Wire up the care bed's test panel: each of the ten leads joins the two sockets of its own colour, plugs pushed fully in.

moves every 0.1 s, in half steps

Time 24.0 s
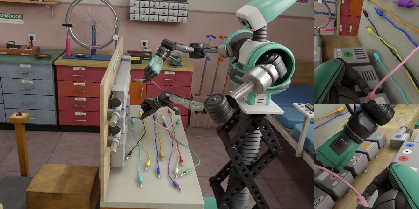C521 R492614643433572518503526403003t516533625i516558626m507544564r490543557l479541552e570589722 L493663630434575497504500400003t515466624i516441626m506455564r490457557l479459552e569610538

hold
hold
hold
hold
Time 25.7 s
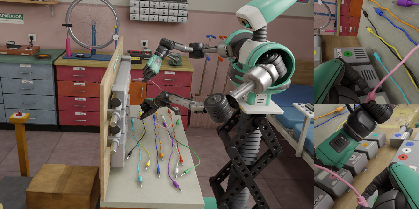C521 R490614643434573518503526403003t516533625i516558626m507544564r490543557l479541552e568588721 L492663629434575498503500400003t515466624i516441626m506455564r490457557l479459552e569609537

R482496497500500498500 L490500494
R486496500 L488500498e492488502
R488498500 L488500500
R488498500 L486498500
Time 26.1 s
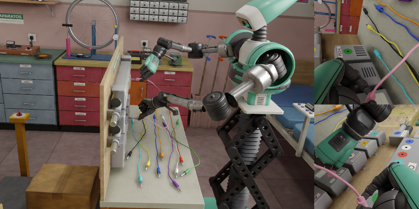C521 R487613642435574518503526403003t516533625i516558626m507544564r490543557l479541552e567588719 L489663628434575498503500400003t515466624i516441626m506455564r490457557l479459552e567607538

R486500500 L486500500
R486500500 L486498500
R488500500 L490498500
L494498498
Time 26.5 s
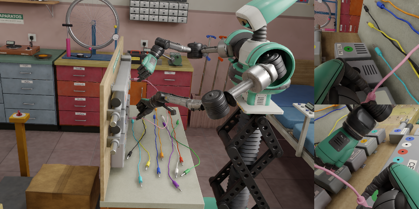C521 R484613642435574518503526403003t516533625i516558626m507544564r490543557l479541552e566588718 L487663628434575498503500400003t515466624i516441626m506455564r490457557l479459552e566606539

hold
L500500500
hold
R498500500t500511496i502490497m500500501l500500501 L500500500t501490497i501509497m500500501
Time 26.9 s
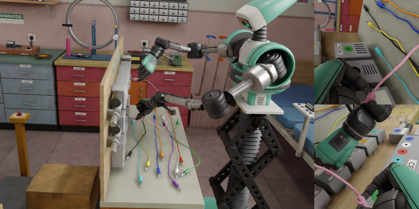C521 R484613642435574518503526403003t516533624i516558626m507544564r490543557l479541552e565588718 L487663628434575498503500400003t515466624i516441626m506455564r490457557l479459552e566606539

R488500500t501517494i503485495 L490500500t502484495i502515495
R480498497t501520493i503481493 L480500499t502481493i503518493
R474498499m500501499r500500499l500500499 L474498499m500500499r499500499l500500499
R472500501t501518493 L472498497
